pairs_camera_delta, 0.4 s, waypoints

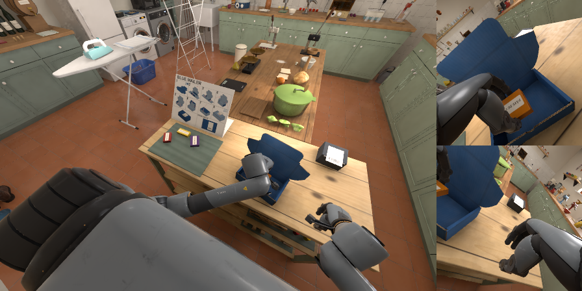R 368 271 529, 1 63 78, 66 -59 47, 33, tips 17 22 124, 26 72 124, 6 72 125, -13 40 67. L 199 131 666, 0 62 78, -67 58 -46, 49, tips 17 -12 124, 26 -78 125, 6 -78 125, -14 -43 57. Head 28 52. Camera 1501, 0 -62 -78

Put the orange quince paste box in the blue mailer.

R: position x=+0 y=+0 z=+0 grip=-1 thumb thumb_x=+0 thumb_y=+0 thumb_z=+0 index index_x=+0 index_y=+0 index_z=+0 middle middle_x=+0 middle_y=+0 middle_z=+0 ring ring_x=+0 ring_y=+0 ring_z=+0 | L: position x=+46 y=+30 z=+0 rotation rx=-0.5 ry=-0.3 rz=-0.4 grip=-15 thumb thumb_x=+2 thumb_y=-23 thumb_z=-3 index index_x=-1 index_y=+11 index_z=-2 middle middle_x=+0 middle_y=+10 middle_z=-2 ring ring_x=+0 ring_y=+0 ring_z=+0 | head pan=-0.2 tilt=+0.0
